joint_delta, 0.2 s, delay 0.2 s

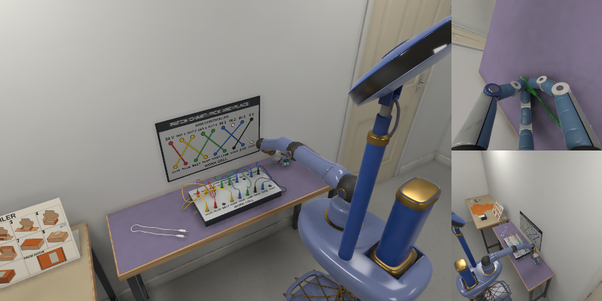R joints 7 87 0 33 -47 75 -63, 647 -250 15, -18 -69 -70, 18 68 -71, 7, tips 0 -9 145, 13 4 146, -12 4 146. Torso joints 593. Base. Camera -402 878 1157, 69 -44 -57, -57 -82 -6

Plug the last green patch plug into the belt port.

R494473500530502502505493t500503499i491498496m508498497 B500500500
